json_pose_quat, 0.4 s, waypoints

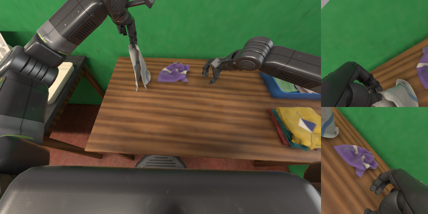R 483 -223 162, 0 0 -100, 96 26 0, 37, tips 15 21 124, 24 73 125, 7 73 125, -10 40 66, -22 39 60. L 577 134 276, 0 0 -100, -100 -10 0, 0, tips 15 -39 126, 24 -52 126, 7 -51 126, -10 -43 56, -22 -42 51. Base. Camera 81 1 568, 50 1 -86, 2 -100 0
{"right": {"position": [0.483, -0.223, 0.162], "rotation": [0.001, -0.606, -0.795, 0.001], "gripper": 0.037, "thumb": [0.015, 0.021, 0.124], "index": [0.024, 0.073, 0.125], "middle": [0.007, 0.073, 0.125], "ring": [-0.010, 0.040, 0.066], "little": [-0.022, 0.039, 0.060]}, "left": {"position": [0.577, 0.134, 0.276], "rotation": [0.001, 0.740, -0.672, 0.000], "gripper": 0.000, "thumb": [0.015, -0.039, 0.126], "index": [0.024, -0.052, 0.126], "middle": [0.007, -0.051, 0.126], "ring": [-0.010, -0.043, 0.056], "little": [-0.022, -0.042, 0.051]}, "base": [0.000, 0.000, 0.000]}

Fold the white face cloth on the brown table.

{"right": {"thumb": [0.016, 0.020, 0.124], "middle": [0.006, 0.073, 0.125], "little": [-0.021, 0.039, 0.059]}, "left": {"position": [0.593, 0.130, 0.339], "rotation": [-0.001, 0.713, -0.701, 0.002], "thumb": [0.020, -0.079, 0.105], "index": [0.019, -0.034, 0.117], "middle": [0.004, -0.034, 0.116], "little": [-0.021, -0.041, 0.051]}}
